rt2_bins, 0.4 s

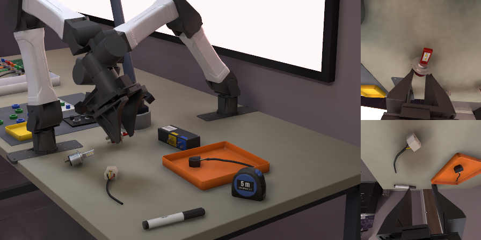R 370 -201 969, 51 29 -81, -50 86 -1, 50. L 133 -127 881, -8 -21 -97, 98 -21 -4, 29. Camera 1586 -726 1441, -83 46 -32, 49 87 -2

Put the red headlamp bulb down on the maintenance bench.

0 128 128 128 128 128 128 84 128 129 122 129 128 127 192
